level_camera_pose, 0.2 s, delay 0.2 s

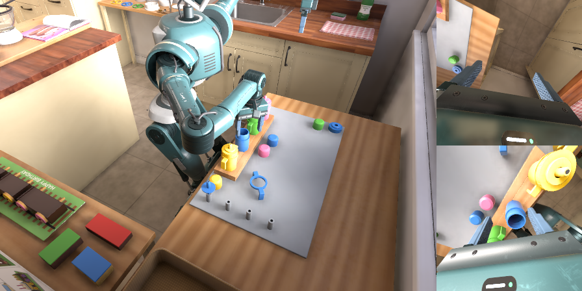R 118 647 790, 0 100 0, -95 0 -30, 76. L 401 450 1332, 0 100 0, 31 0 95, 110. Base. Camera 791, 0 68 74, 100 0 0
R529662448500600500405500470076 L600613583500600500531500595110 B500500500

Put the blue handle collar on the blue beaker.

R538670424499600500402500480076
